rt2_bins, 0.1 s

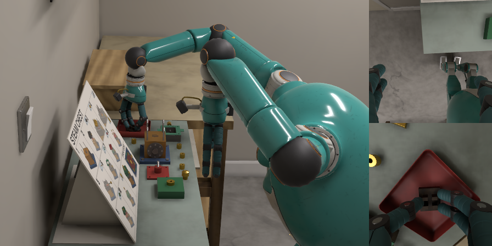R 565 -338 26, 3 -4 -100, 74 -67 5, 20, tips 0 -19 145, 12 18 147, -12 18 146. L 316 310 220, 0 -1 -100, 0 -100 1, 126, tips 0 75 145, 12 -74 147, -12 -74 147. Camera 350 1574 792, 2 -93 -36, -100 -4 4

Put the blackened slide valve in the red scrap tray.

0 128 128 128 128 128 128 189 128 124 129 128 132 129 128 132 128 128 128 128 128 128 128 0 128 128 128 128 128 128 128 128 128
